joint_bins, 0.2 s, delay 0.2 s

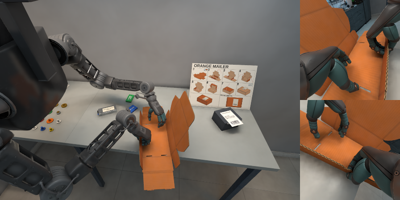R joints 15 7 -50 101 0 -86 50, 425 35 878, -22 6 -97, 97 4 -22, 0, tips 14 39 121, 19 51 121, 5 55 122, -12 55 121. L joints 8 26 -18 100 54 -65 -21, 495 155 894, -11 -21 -97, -75 66 -5, 66, tips 15 -6 124, 21 -88 126, 4 -87 125, -12 -89 122. Torso joints 464. Base. Camera 513 -453 1607, -5 75 -66, 100 5 -2

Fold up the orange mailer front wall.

128 128 128 128 128 128 128 0 128 128 128 128 128 128 128 128 128 128 128 128 118 129 145 126 146 130 133 179 128 128 128 128 128 128 128 128 128 128 128 128 128 128 128 128
